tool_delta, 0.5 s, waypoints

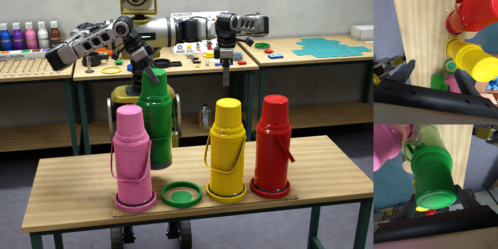R -121 536 1609, 48 88 5, -11 1 99, 88. L 138 564 1664, 0 100 0, -8 0 -100, 97. Base. Camera 973, -1 41 91, 100 1 0

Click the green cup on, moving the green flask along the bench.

R444402542509499513490 L500500500500500501500 B500500500
